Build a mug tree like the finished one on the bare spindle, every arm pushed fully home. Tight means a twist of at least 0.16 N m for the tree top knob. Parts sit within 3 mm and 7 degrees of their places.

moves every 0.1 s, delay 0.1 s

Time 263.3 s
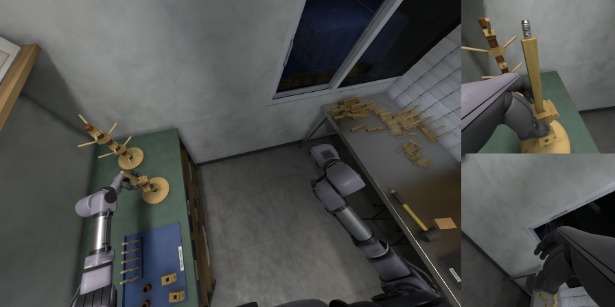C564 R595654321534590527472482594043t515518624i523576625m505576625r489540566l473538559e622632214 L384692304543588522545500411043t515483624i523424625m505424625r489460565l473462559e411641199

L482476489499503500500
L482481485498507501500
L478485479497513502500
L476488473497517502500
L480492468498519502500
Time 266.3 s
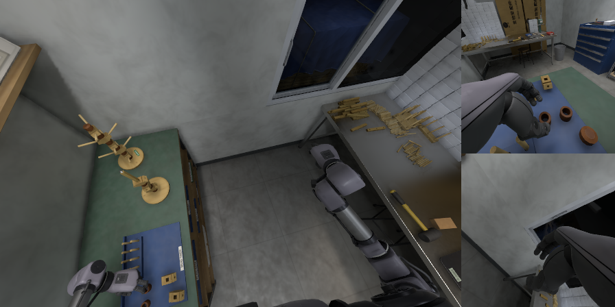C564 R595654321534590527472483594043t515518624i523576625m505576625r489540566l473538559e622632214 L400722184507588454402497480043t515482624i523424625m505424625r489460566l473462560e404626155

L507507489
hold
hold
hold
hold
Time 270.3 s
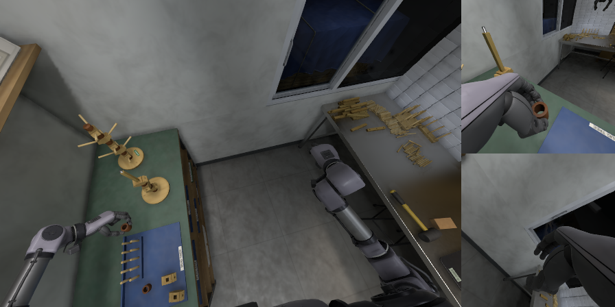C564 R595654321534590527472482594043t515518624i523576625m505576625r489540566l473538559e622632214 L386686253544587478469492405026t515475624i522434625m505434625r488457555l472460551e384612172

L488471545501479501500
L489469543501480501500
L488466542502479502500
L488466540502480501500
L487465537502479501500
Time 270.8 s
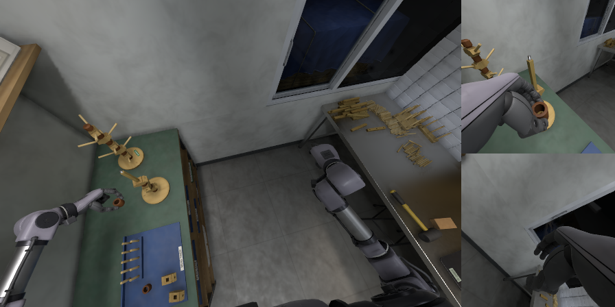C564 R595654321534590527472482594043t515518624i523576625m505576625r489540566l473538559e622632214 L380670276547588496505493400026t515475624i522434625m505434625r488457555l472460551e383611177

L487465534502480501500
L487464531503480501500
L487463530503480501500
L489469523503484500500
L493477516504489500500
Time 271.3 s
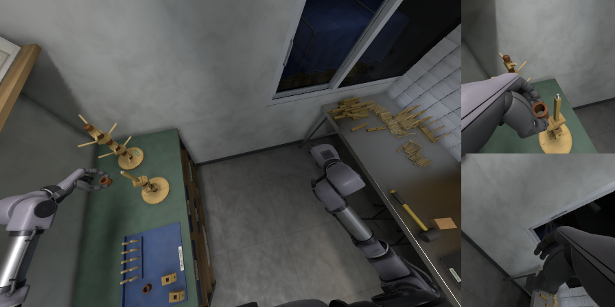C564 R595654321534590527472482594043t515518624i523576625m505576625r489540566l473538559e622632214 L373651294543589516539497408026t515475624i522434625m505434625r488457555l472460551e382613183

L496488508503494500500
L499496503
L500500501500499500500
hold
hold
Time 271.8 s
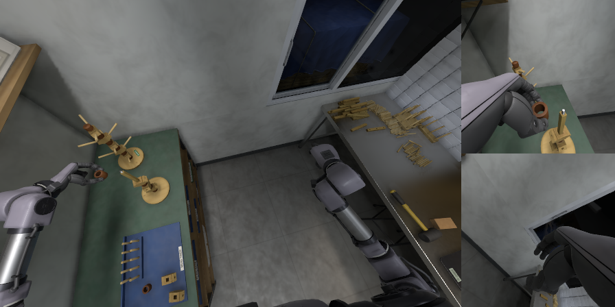C564 R595654321534590527472482594043t515518624i523576625m505576625r489540566l473538559e622632214 L371647297542588522546500411026t515475624i522434625m505434625r488457555l472460551e382613185

hold
L509501504500500501500
L518501509500500502500
L525501512499500503500
L525501512499500503500
L521501511
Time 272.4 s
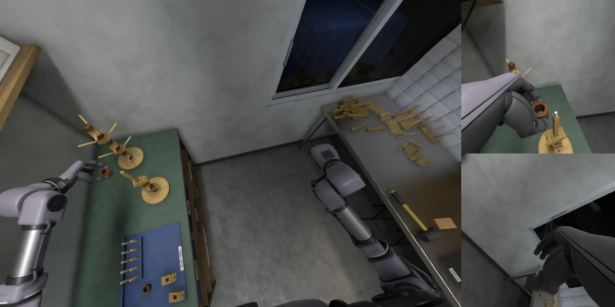C564 R595654321534590527472482594043t515518624i523576625m505576625r489540566l473538559e622632214 L376647299540589522546501411026t515475624i522434625m505434625r488457555l472460551e387620188

L515501508
L508502504
L504505502
L500510500
L500514500
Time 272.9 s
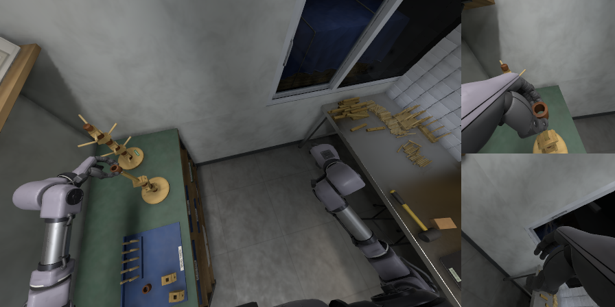C564 R595654321534590527472482594043t515518624i523576625m505576625r489540566l473538559e622632214 L384648303538590521546501411026t515475624i522434625m505434625r488457555l472460551e394628194

L500514500
L500511500
L500506500
hold
hold
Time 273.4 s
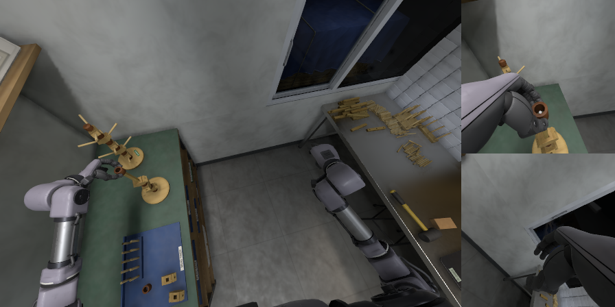C564 R595654321534590527472482594043t515518624i523576625m505576625r489540566l473538559e622632214 L384654303538590521546501411026t515475624i522434625m505434625r488457555l472460551e397631194

hold
L500514500
L500529500
L500545500
L500551500t501485496
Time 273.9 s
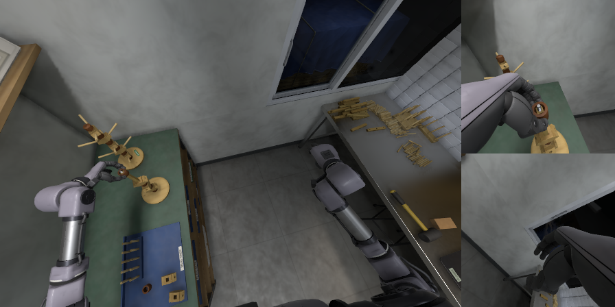C564 R595654321534590527472483594043t515518624i523576625m505576625r489540566l473538559e622632214 L384662304539590521546501411026t515475624i522434625m505434625r488457555l472460551e399633194

L500551500
L500544500
L500532500
L500521500t501488498i500506499m500506498
L500511500t500496499i500502499m500502499
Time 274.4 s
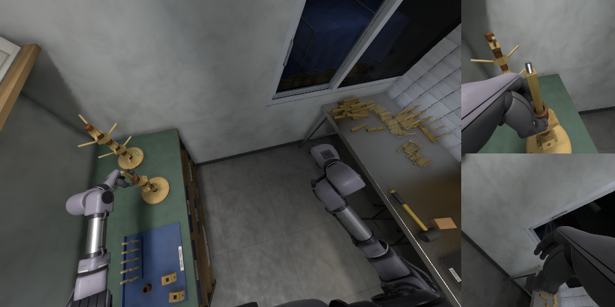C564 R595654321534590527472482594043t515518624i523576625m505576625r489540566l473538559e622632214 L384684303539590521546501411026t515475624i522434625m505434625r488457555l472460551e409640196

Lt500501500i500499500m500499500
hold
Li500499500m500499500
Lt500501500i500499500m500499500
Lt500503500i500497500m500497500
Lt500507500i501492500m500493500r500501503l500501502
Lr500501505l501502505
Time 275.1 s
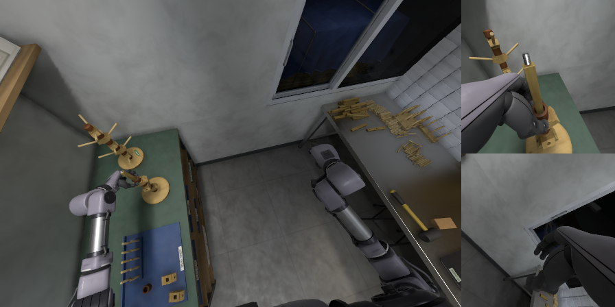C564 R595654321534590527472482594043t515518624i523576625m505576625r489540566l473538559e622632214 L384685303538590521546501411031t514477624i522432625m505431625r488457555l472460551e410641197

Lt501503500r500501505l501502507
Lr500501506
Lr500501505l500500504
Lr500501505l500500502
hold
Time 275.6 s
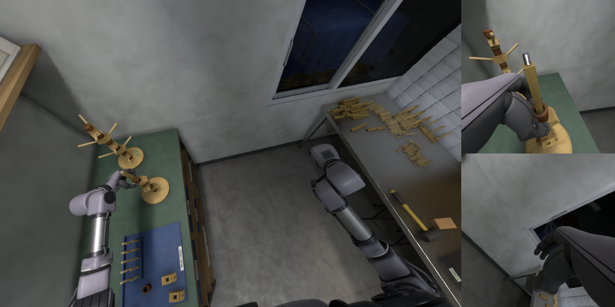C564 R595654321534590527472482594043t515518624i523576625m505576625r489540566l473538559e622632214 L384685303538590521546501411043t515482624i523424625m505425625r489459563l473462558e410641197

hold
L495489497
L490479494
L485477488
L484484482501500499500
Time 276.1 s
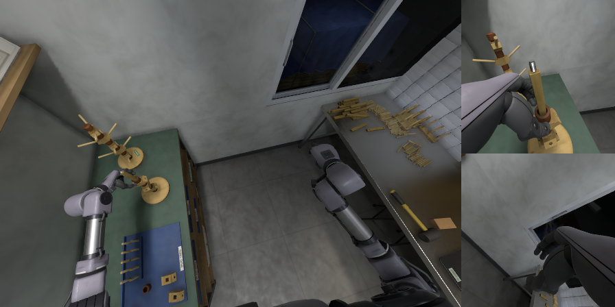C564 R595654321534590527472482594043t515518624i523576625m505576625r489540566l473538559e622632214 L382681302538590521546501411043t515482624i523424625m505425625r489460566l473462559e407639195

L482493470
L482500459502500498500
L492511452502502497500
L506520452501505495500
L517526453500506494500
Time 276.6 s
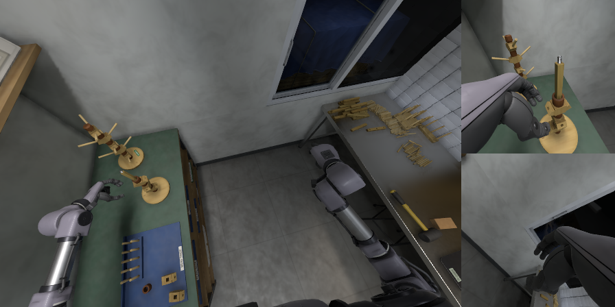C564 R595654321533590527472483594043t515518624i523576625m505576625r489540566l473538559e622632214 L375678286540589523546502411043t515482624i523424625m505425625r489460566l473462559e393625176

L521527455500506495500
L524528455500505495500
L525528456500504495500
L524527457500504495500
L524527456500504496500
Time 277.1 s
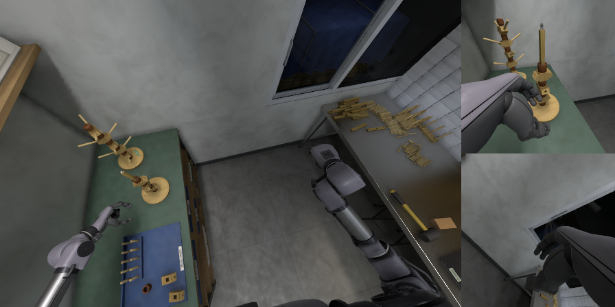C564 R595654321534590527472482594043t515518624i523576625m505576625r489540566l473538559e622632214 L386692263550585519538499407043t515482624i523424625m505425625r489460566l473462559e390615160

L524526456499503497500
L526527455499502497500
L527525456499502497500
L527524457499503497500
L528522458
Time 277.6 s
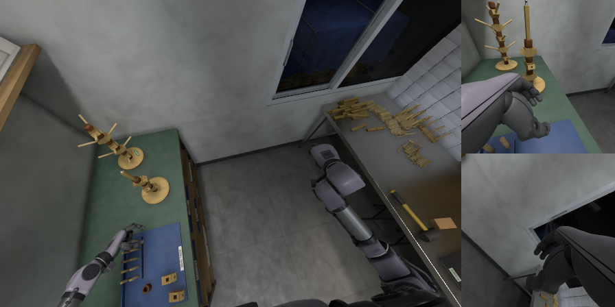C564 R595654321534590527472482594043t515518624i523576625m505576625r489540566l473538559e622632214 L399706240555582517533497406043t515482624i523424625m505425625r489460566l473462559e394612150

L530521458500502498500
L531521456501502498500
L529521454501503498500
L525520454
L518520452500502498500
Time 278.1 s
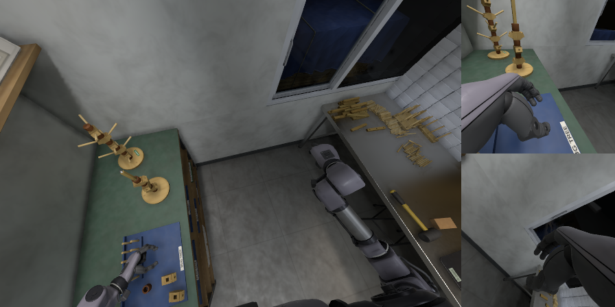C564 R595654321534590527472483594043t515518624i523576625m505576625r489540566l473538559e622632214 L415717217559580515530496405043t515482624i523424625m505425625r489460566l473462559e402613141

L506521449500502497500
L493519451502502496500
L485513461503502497500
L484508472504501498500
L489503485503500499500
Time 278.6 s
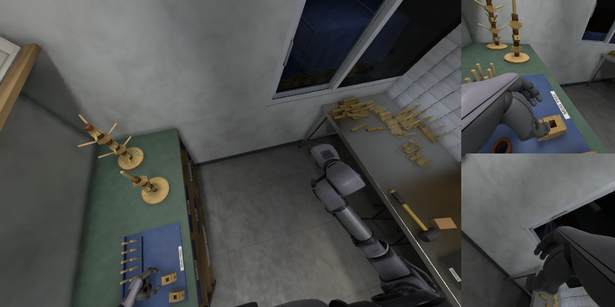C564 R595654321534590527472483594043t515518624i523576625m505576625r489540566l473538559e622632214 L417726194563576516527497404043t515482624i523424625m505425625r489460566l473462559e408616138

hold
hold
hold
L507506500500500500500
L513513500502500499500
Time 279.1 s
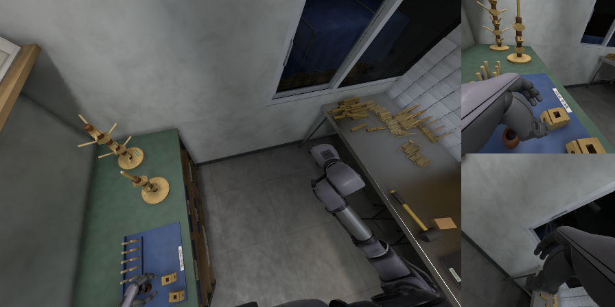C564 R595654321534590527472482594043t515518624i523576625m505576625r489540566l473538559e622632214 L415727190563575518527500404043t515482624i523424625m505425625r489460566l473462559e408617139

L519518501
L518518503502500500500t500499500i500501500m500501500
L516517503t500495500i500504500m500504500
L513514503
L507508503i500504500m500504500
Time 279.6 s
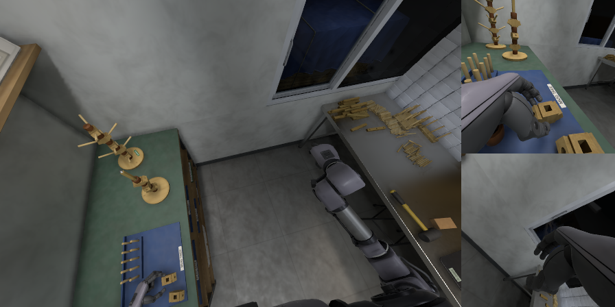C564 R595654321534590527472482594043t515518624i523576625m505576625r489540566l473538559e622632214 L423735191564574520527503404041t515481624i523425625m505426625r489460566l473462559e416626142

L502503501t500497500i500504500m500504500
Li500504500m500504500
Lt500497500i500504500m500504500
L500500500t500501500i500499500m500499500
Lt500494499i500502499m500502499r500500499
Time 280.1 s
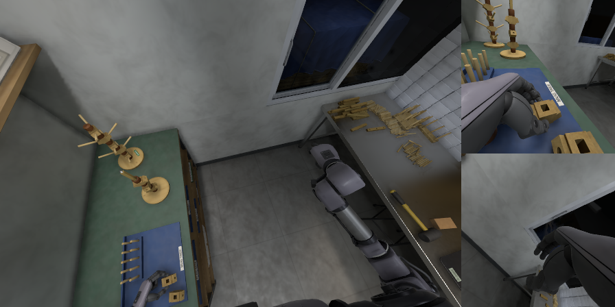C564 R595654321534590527472482594043t515518624i523576625m505576625r489540566l473538559e622632214 L425737191564574520527502404032t515478624i522431625m505432625r489460566l473462559e418628143

L500499500t501487497i500505498m500505498r500500497l500500498
L500491500t501483496i499509498m500508497
L499482502499500499500r500500497l500500497
L497480511497499498500m500508498r500500497
L495484523496498497500l500500498
L492484538495496495500r500500497l500500498
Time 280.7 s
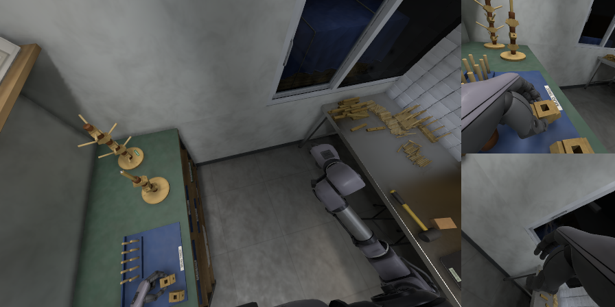C564 R595654321534590527472483594043t515518624i523576625m505576625r489540566l473538559e622632214 L424732193564574518527500404029t515476624i522431625m505432624r489460562l473462556e415622139

L489481547494494495500r500499497l500500498
L489478553494492495500
L491478552496491495500r500499497l500499498
L494479547496490495500
L496481541496490496500
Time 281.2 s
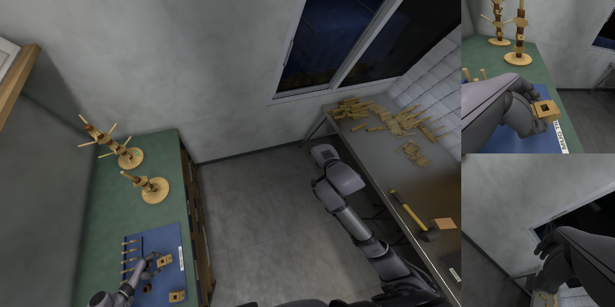C564 R595654321534590527472482594043t515518624i523576625m505576625r489540566l473538559e622632214 L419722216569570519537489408029t515476624i522431625m505432625r488459558l473462554e408619142

L498482534497491497500r500499499l500499498
L499484529497491498500
L498487524497490498500
L498487522497489499500
L496487520497489501500
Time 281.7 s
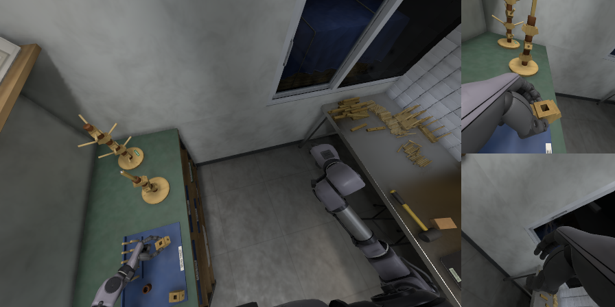C564 R595654321534590527472482594043t515518624i523576625m505576625r489540566l473538559e622632214 L418713233569568526550481416029t515476624i522431625m505432625r488458556l472461551e410621142

L496486518497488502500
L497484520498487503500
L498480523499485503500
L498475527500484504500
L497470530501482505500
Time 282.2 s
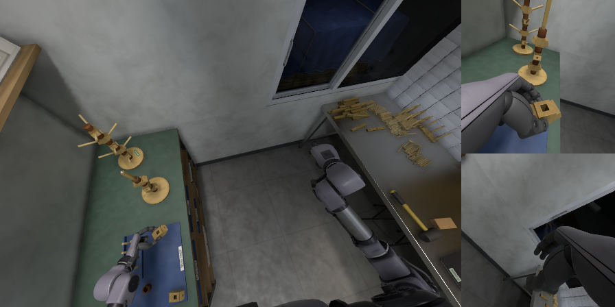C564 R595654321534590527472482594043t515518624i523576625m505576625r489540566l473538559e622632214 L415706243561571535565480427029t515476624i522431625m505432625r488458556l472461551e421627139

L495466532502481505500t503484496r500499500l500499500
L493464532502480505500
L491463530502479506500
L490465526501479505500
L490465524500479504500
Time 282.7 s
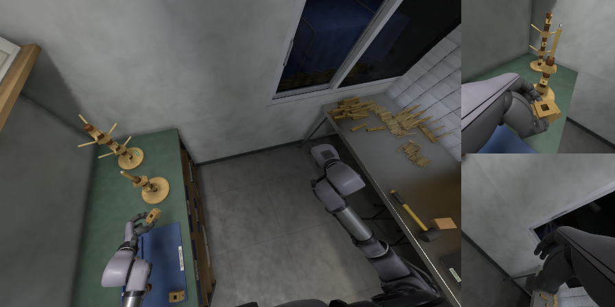C564 R595654321534590527472482594043t515518624i523576625m505576625r489540566l473538559e622632214 L411687261538574555588488455029t516476624i522431625m505432625r488457556l472460551e435637144

L488467522499480503500
L487468519498480502500
L486470516499480502500
L486471516499480502500
L485472518499479502500t501485496
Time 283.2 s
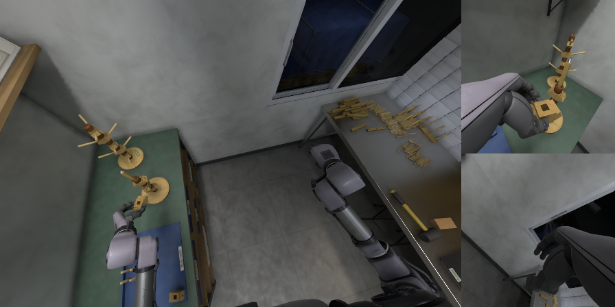C564 R595654321534590527472482594043t515518624i523576625m505576625r489540566l473538559e622632214 L404670271513577563599492489029t516476624i522431625m505432625r488457556l472460551e447648161

L483473521500479502500
L483474524500479503500
L484472528500480504500
L486469530500481504500
L490471526500484503500
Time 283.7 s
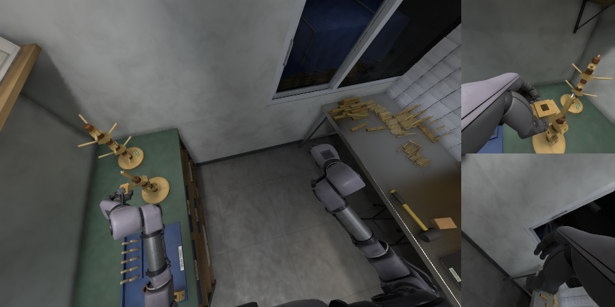C564 R595654321534590527472482594043t515518624i523576625m505576625r489540566l473538559e622632214 L394656282486576563596497526029t516476624i522431625m505432625r488457556l472460551e454654190

L494477519500488502500
L498487510500493502500
L499496503
hold
hold
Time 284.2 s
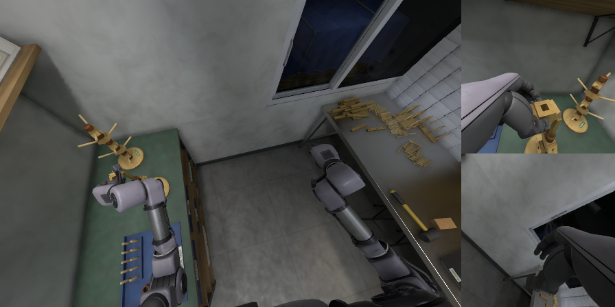C564 R595654321534590527472482594043t515518624i523576625m505576625r489540566l473538559e622632214 L391646290472576559590500543029t516476624i522431625m505432625r488457556l472460551e456652209

hold
L496500508500502501500
L492501516500503501500
L489500521500504502500
L490500521500504502500
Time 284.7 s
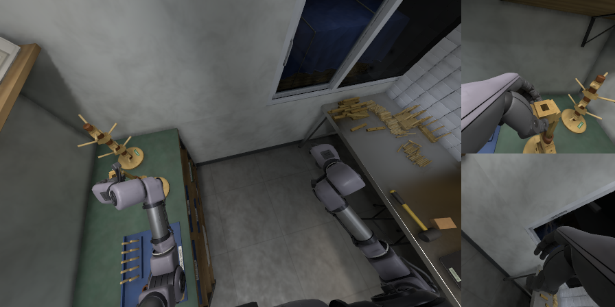C564 R595654321534590527472482594043t515518624i523576625m505576625r489540566l473538559e622632214 L389646293472575560591501541029t516476624i522431625m505432625r488457556l472460551e454652210

L492500517
L494500513
L497502507
L499505503
L499510500t500485496
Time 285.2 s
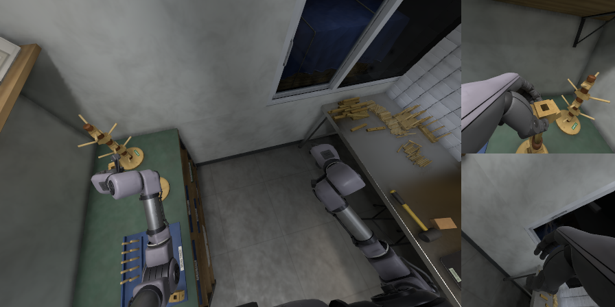C564 R595654321534590527472482594043t515518624i523576625m505576625r489540566l473538559e622632214 L385647301473575561593503538029t516476624i522431625m505432625r488457556l472460551e449651215

L500513500
L500513500
L500511500
L500507499
hold
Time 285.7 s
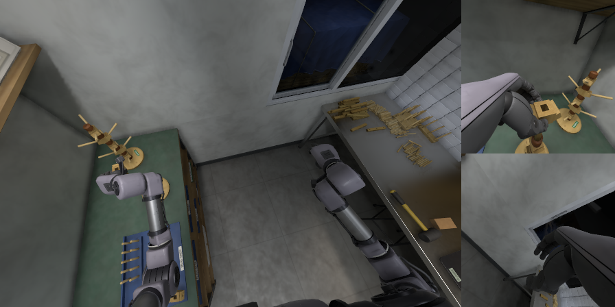C564 R595654321534590527472482594043t515518624i523576625m505576625r489540566l473538559e622632214 L385652301473575561592503538029t514476624i522431625m505432625r488457556l472460551e450651213

hold
hold
L500510500
L500522500
L500535500500499500500
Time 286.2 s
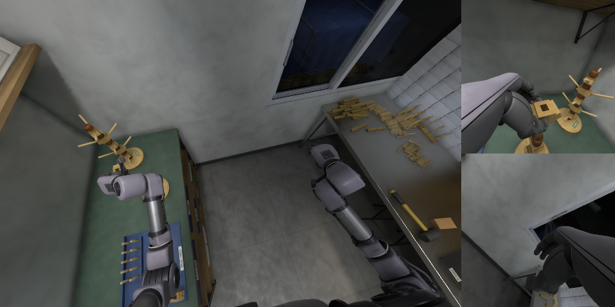C564 R595654321534590527472482594043t515518624i523576625m505576625r489540566l473538559e622632214 L385654301473575561592503538029t514476624i522431625m505432625r488457556l472460551e450651212

L500541500
L501539500t502485497m500508497
L501530500501499500500
L500522500
L500516500t502488498i500506499m500506498
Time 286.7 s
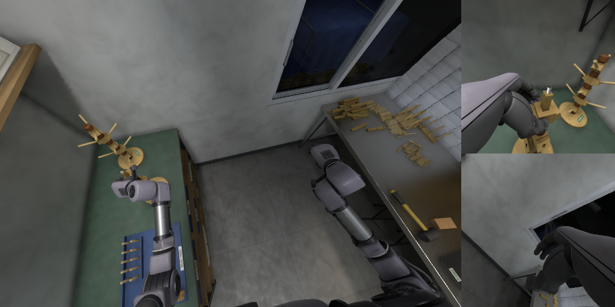C564 R595654321534590527472482594043t515518624i523576625m505576625r489540566l473538559e622632214 L385672301472575560592503539029t515476624i522431625m505432625r488457556l472460551e451652207

L500509500t500496499i500502499m500502499
Lt499500500i500499500m500499500
L500500500t499501500
Li500499500m500499500
Lt500501500i500499500m500499500
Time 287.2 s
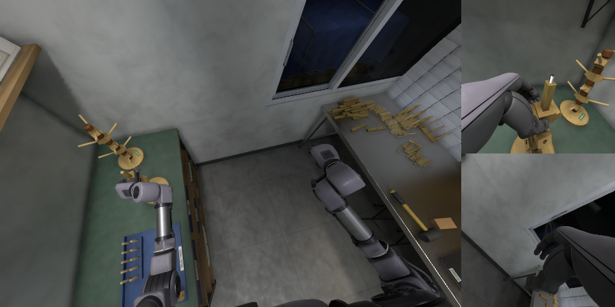C564 R595654321534590527472482594043t515518624i523576625m505576625r489540566l473538559e622632214 L385677301472574561592502540032t515477624i523430625m505431625r488457556l472460551e451653207

Lt500503499i500497500m500497500
Lt500505500i500495500m500494500r500501503l500501502
Lr500502506l500501504
Lt500502500r500503507l500501504
Lr500502506l500501505
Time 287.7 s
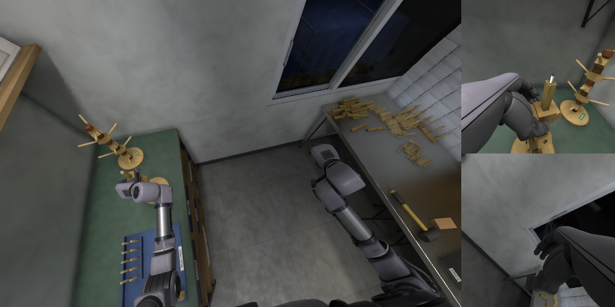C564 R595654321534590527472482594043t515518624i523576625m505576625r489540566l473538559e622632214 L385677301472574561592502540041t514482624i523425625m505425625r488458559l472461553e451653207

Lt501500500r500501504l500501504
Lr500500503l500501504
Ll500501502
hold
L500499499
L503491493
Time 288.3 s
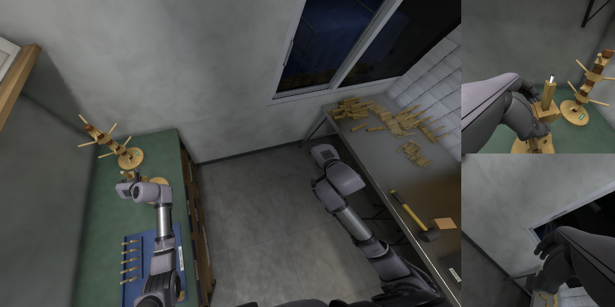C564 R595654321534590527472482594043t515518624i523576625m505576625r489540566l473538559e622632214 L385677301472574561592502540043t515482624i523425625m505424625r489460566l473462559e451653207

L507483485499501500500
L509485480498503500500
L508493479497506501500
L509501475496511501500
L511506471495516501500
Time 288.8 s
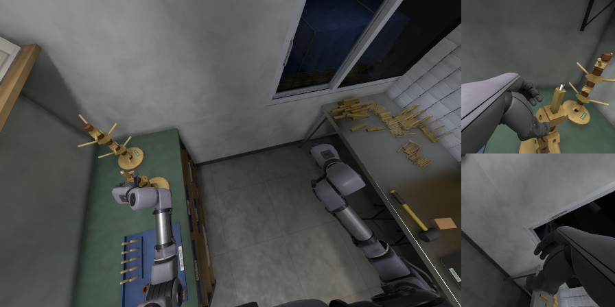C564 R595654321534590527472482594043t515518624i523576625m505576625r489540566l473538559e622632214 L388671294474576560593504536043t515482624i523425625m505424625r489460566l473462559e454654200

L513508469494519502500
L513506471494520502500
L514505473494520502500
L514505475495520502500
L514506477495520502500
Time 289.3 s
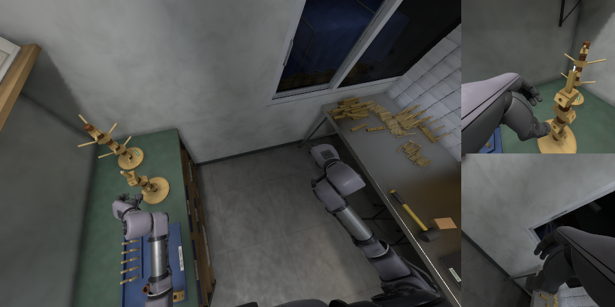C564 R595654321533590527472483594043t515518624i523576625m505576625r489540566l473538559e622632214 L396674279491581558600509504043t515482624i523425625m505424625r489460566l473462559e453653177

L513506480495520501500
L513508483495520501500
L512509485495520501500
L512510486495520500500
L512511487495520500500
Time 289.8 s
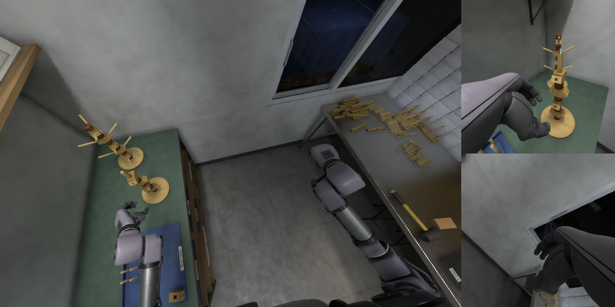C564 R595654321534590527472483594043t515518624i523576625m505576625r489540566l473538559e622632214 L404678269508586550594510468043t515482624i523425625m505424625r489460566l473462559e448647159

L512512487495521500500
L511514487496520499500
L510514486496520499500
L509515486496520499500
L508515485496520498500
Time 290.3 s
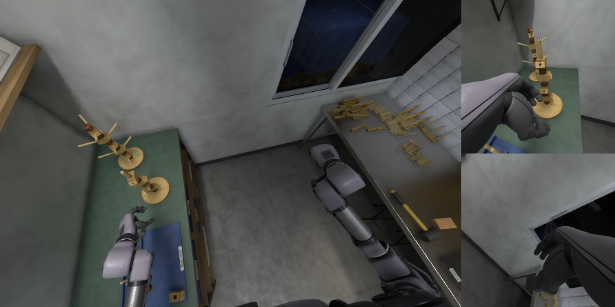C564 R595654321534590527472483594043t515518624i523576625m505576625r489540566l473538559e622632214 L409684263523589539579506439043t515482624i523425625m505424625r489460566l473462559e437640149

L507515484496520498500
L506516482496521498500
L505517480496521498500
L503519476495520499500
L503519474495520499500
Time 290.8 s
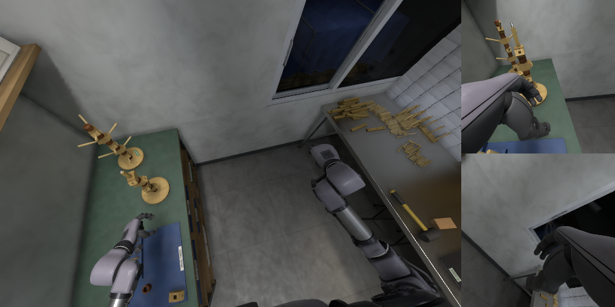C564 R595654321534590527472482594043t515518624i523576625m505576625r489540566l473538559e622632214 L414693253537591520549499413043t515482624i523425625m505424625r489460566l473462559e421630143

L502520471494520499500
L501521469494520500500
L501521468494520500500
L502521466494520499500
L503519466495520499500
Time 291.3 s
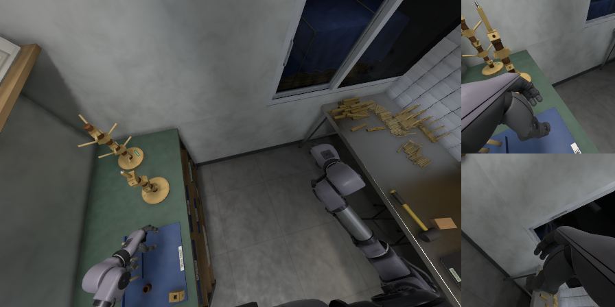C564 R595654321534590527472483594043t515518624i523576625m505576625r489540566l473538559e622632214 L416704237540591497516489402043t515482624i523425625m505424625r489460566l473462559e409620142

L504518465496520499500
L505517466497521498500
L503515468498521498500
L501513471499521498500
L499513472500521498500
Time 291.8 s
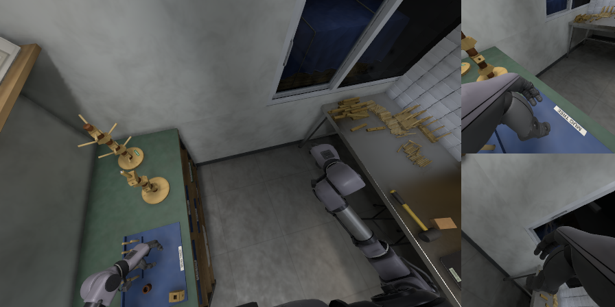C564 R595654321534590527472482594043t515518624i523576625m505576625r489540566l473538559e622632214 L418713219538590477481483403043t515482624i523425625m505424625r489460566l473462559e404616143

L495512476501521498500
L492511478501521498500
L489511480502521498500
L486511482502520498500
L484511484502520499500
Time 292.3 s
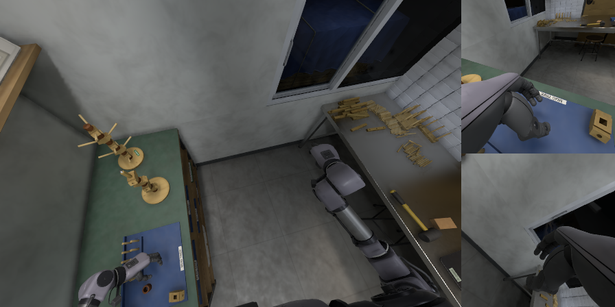C564 R595654321534590527472482594043t515518624i523576625m505576625r489540566l473538559e622632214 L415719206530589466446486417043t515482624i523425625m505424625r489460566l473462559e403618147

L481511485502520499500
L480511485501521498500
L479510486500521497500
L480508487500521496500
L483506488501519495500
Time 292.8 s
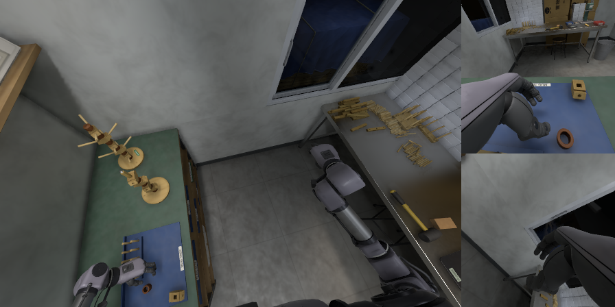C564 R595654321534590527472482594043t515518624i523576625m505576625r489540566l473538559e622632214 L405725197520589460420491441043t515482624i523425625m505424625r489460566l473462559e404625154

L487503490501515495500
L492501493500511495500
L496500497500506497500
hold
hold
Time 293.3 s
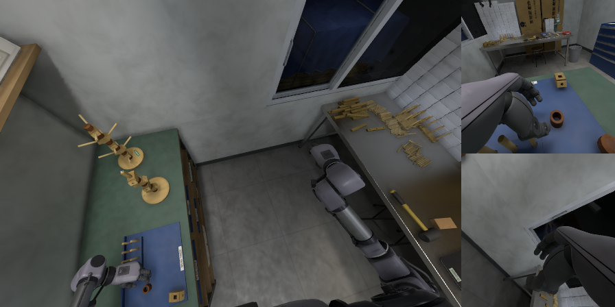C564 R595654321534590527472482594043t515518624i523576625m505576625r489540566l473538559e622632214 L399726193518588457408500461043t515482624i523425625m505424625r489460566l473462559e405630162

L502507494500504500500
L504514488500509500500
L506520484500511500500
L505522483500511500500t500499500i500501500m500501500
L504523484499507500500t500495500i500504500m500505500
